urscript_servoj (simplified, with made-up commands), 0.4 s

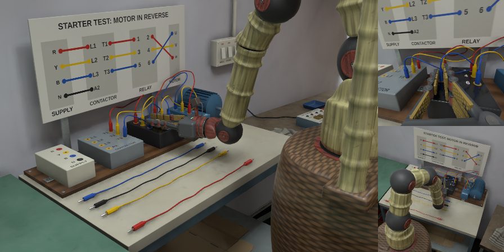R joints 12 15 94 55 155 72 7, 709 -23 93, 97 21 -6, 21 -98 0, 11. Torso joints 310. Base. Camera -239 847 561, 63 -69 -35, -74 -67 -1
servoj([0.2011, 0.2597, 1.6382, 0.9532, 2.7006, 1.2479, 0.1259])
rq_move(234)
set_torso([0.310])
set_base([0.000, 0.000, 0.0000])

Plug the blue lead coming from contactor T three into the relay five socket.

servoj([0.2033, 0.2538, 1.6385, 0.9607, 2.6976, 1.2434, 0.1320])
rq_move(205)
set_base([0.000, 0.000, 0.0003])
